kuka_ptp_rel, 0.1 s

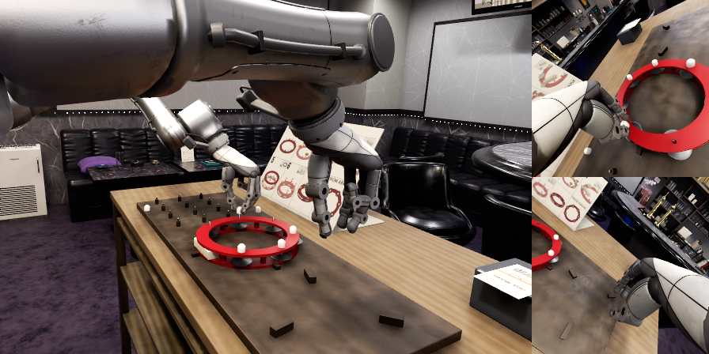R joints 93 95 -85 100 -82 55 -163, 602 -386 191, 1 0 -100, 99 17 1, 27, tips 15 29 134, 26 73 136, 7 72 135, -11 43 71. L joints 102 54 -104 117 60 -41 67, 643 44 79, 0 0 -100, -82 58 0, 5, tips 16 -36 135, 26 -59 136, 7 -56 135, -11 -45 62. Torso joints 584. Camera 283 -794 376, 44 87 -24, 89 -45 3

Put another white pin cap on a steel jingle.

R: GRIP(27.7)
L: PTP_REL {A1 -0.14, A2 0.09, A3 -0.01, A4 0.10, A5 -0.22, A6 0.00, A7 0.08}
L: GRIP(0.0)
L: SET_middle({middle_x -0.3, middle_y -1.5, middle_z 1.2})
